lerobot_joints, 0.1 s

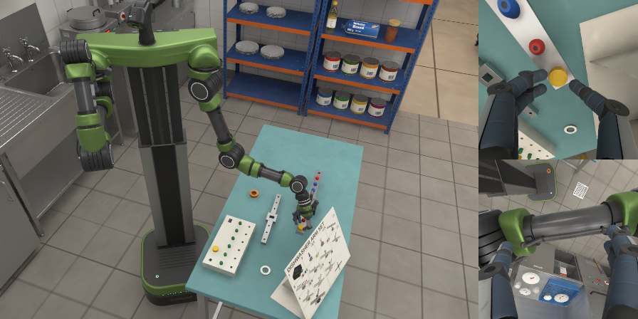R joints -4 81 128 -3 110 2, 253 -201 1659, 0 0 -100, 100 0 0, 126, tips 0 -75 146, 12 74 147, -12 74 147. L joints 56 14 75 26 -57 137, 409 636 961, -1 0 -100, 93 36 -1, 30, tips 0 24 145, 12 -23 147, -12 -24 146. Torso joints 844. Base. Camera 1488 93 2451, -72 15 -68, 17 98 3
{"right_j1.pos": -4.3, "right_j2.pos": 81.1, "right_j3.pos": 128.4, "right_j4.pos": -2.9, "right_j5.pos": 110.5, "right_j6.pos": 2.3, "right_grip.pos": 100, "right_thumb_x.pos": 0.0, "right_thumb_y.pos": -74.9, "right_thumb_z.pos": 145.6, "right_index_x.pos": 11.5, "right_index_y.pos": 73.6, "right_index_z.pos": 146.7, "right_middle_x.pos": -11.5, "right_middle_y.pos": 73.6, "right_middle_z.pos": 146.7, "left_j1.pos": 56.1, "left_j2.pos": 14.0, "left_j3.pos": 74.7, "left_j4.pos": 25.8, "left_j5.pos": -57.0, "left_j6.pos": 137.1, "left_grip.pos": 24, "left_thumb_x.pos": 0.0, "left_thumb_y.pos": 24.1, "left_thumb_z.pos": 144.6, "left_index_x.pos": 11.5, "left_index_y.pos": -23.3, "left_index_z.pos": 146.5, "left_middle_x.pos": -11.5, "left_middle_y.pos": -23.5, "left_middle_z.pos": 146.3, "t1.pos": 844.1, "forward.pos": 0.0, "left.pos": 0.0, "turn_left.pos": 0.0}

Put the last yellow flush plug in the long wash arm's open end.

{"right_j1.pos": -4.2, "right_j2.pos": 81.1, "right_j3.pos": 128.5, "right_j4.pos": -2.9, "right_j5.pos": 110.5, "right_j6.pos": 2.2, "right_grip.pos": 100, "right_thumb_x.pos": 0.0, "right_thumb_y.pos": -74.8, "right_thumb_z.pos": 145.6, "right_index_x.pos": 11.5, "right_index_y.pos": 73.6, "right_index_z.pos": 146.8, "right_middle_x.pos": -11.5, "right_middle_y.pos": 73.6, "right_middle_z.pos": 146.8, "left_j1.pos": 53.2, "left_j2.pos": 9.0, "left_j3.pos": 81.7, "left_j4.pos": 25.8, "left_j5.pos": -59.3, "left_j6.pos": 136.9, "left_grip.pos": 30, "left_thumb_x.pos": 0.0, "left_thumb_y.pos": 27.7, "left_thumb_z.pos": 145.4, "left_index_x.pos": 11.5, "left_index_y.pos": -27.5, "left_index_z.pos": 146.5, "left_middle_x.pos": -11.5, "left_middle_y.pos": -26.6, "left_middle_z.pos": 146.3, "t1.pos": 844.1, "forward.pos": 0.0, "left.pos": 0.3, "turn_left.pos": 0.0}
